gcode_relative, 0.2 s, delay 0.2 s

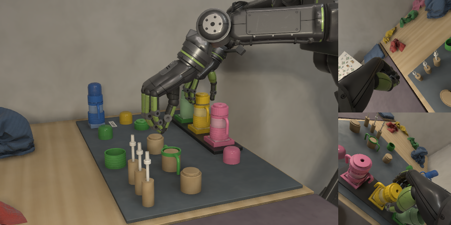R 371 -277 135, -1 -2 -100, 99 16 -1, 64, tips 16 7 125, 22 86 126, 4 87 126, -13 81 122, -28 85 110. L 681 177 215, 0 -1 -100, -98 17 0, 0, tips 15 -41 124, 22 -51 126, 4 -50 125, -12 -51 121, -28 -53 110. Base. Camera 939 912 470, -34 -90 -28, -94 35 -1

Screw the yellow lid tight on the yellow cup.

T1 G91 G1 X-0.1 Y-0.8 Z0.1 A-0.2 B0.2 C14.6 S64.9
T1 M100 (thumb) 0.4 0.9 0.0
T2 G91 G1 X0.0 Y0.0 Z0.0 A0.0 B0.0 C0.0 S0.3
